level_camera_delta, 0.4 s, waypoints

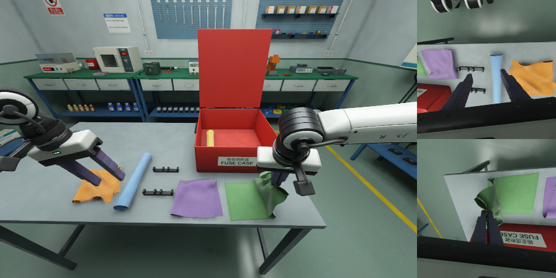R 218 375 283, 21 94 27, -96 14 25, 4. L -310 351 275, 20 97 13, -97 22 -8, 70. Base. Head 0 36. Camera 1317, 0 59 81, 100 0 0

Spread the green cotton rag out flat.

R475514501500500489498 L500500500 B500500500 E500501
